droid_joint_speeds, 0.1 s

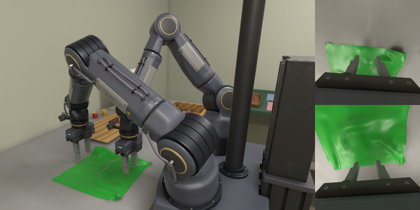R joints -40 51 1 113 -31 32 69, 328 45 51, 1 0 -100, 0 -100 0, 45. L joints -14 61 3 75 -28 53 34, 557 50 52, 1 0 -100, -1 -100 0, 45. Torso joints 530. Base. Camera -66 627 510, 42 -86 -30, -90 -44 1

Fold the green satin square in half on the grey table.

[-0.01, 0.00, 0.00, 0.01, 0.00, -0.01, 0.01, 0.59, 0.00, 0.00, -0.01, 0.01, 0.01, 0.00, 0.04, 0.59, 0.000, 0.000, 0.000, 0.00]
